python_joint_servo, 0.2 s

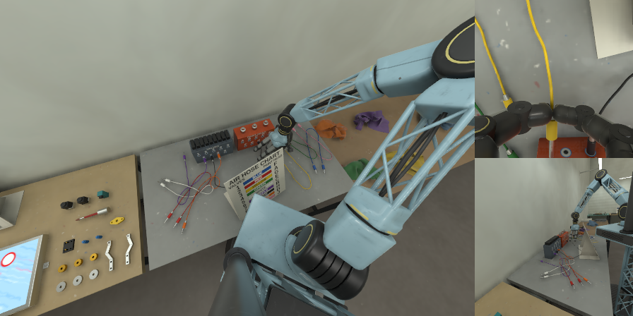R joints 14 45 46 126 -58 36 -54, 520 210 66, -3 0 -100, -64 77 2, 0, tips 0 -14 158, 30 115 165, 0 8 160, -30 115 165. Torso joints 585. Camera -1 228 867, 42 19 -89, 40 -92 0
arm.servo_j([0.239, 0.786, 0.795, 2.199, -1.017, 0.622, -0.946])
arm.gripper.move(0.000)
arm.move_thumb(0.000, -0.014, 0.158)
arm.move_index(0.030, 0.115, 0.165)
arm.move_middle(0.000, 0.008, 0.160)
arm.move_ring(-0.030, 0.115, 0.165)
torso.move(0.585)

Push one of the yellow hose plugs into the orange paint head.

arm.servo_j([0.132, 0.794, 0.827, 2.176, -0.981, 0.697, -0.933])
arm.move_thumb(0.000, -0.009, 0.155)
arm.move_index(0.030, 0.107, 0.170)
arm.move_middle(0.000, -0.001, 0.155)
arm.move_ring(-0.030, 0.107, 0.170)
